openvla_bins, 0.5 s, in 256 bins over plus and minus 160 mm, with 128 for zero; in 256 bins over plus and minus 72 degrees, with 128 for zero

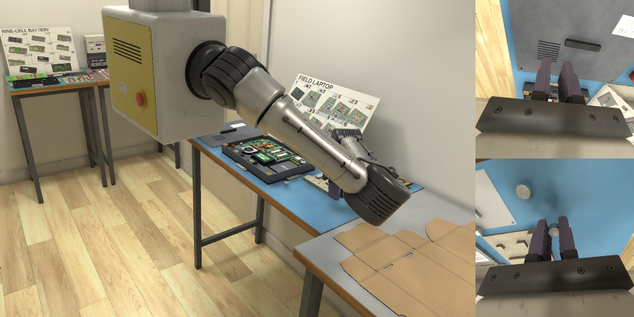R 302 106 1130, -3 90 44, -83 22 -51, 14. L -94 -213 1572, -3 90 44, 83 -22 51, 15. Base. Camera 624, 3 -90 -44

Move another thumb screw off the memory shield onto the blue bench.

123 133 129 128 128 127 1 128 128 128 128 128 128 41 128 128 128
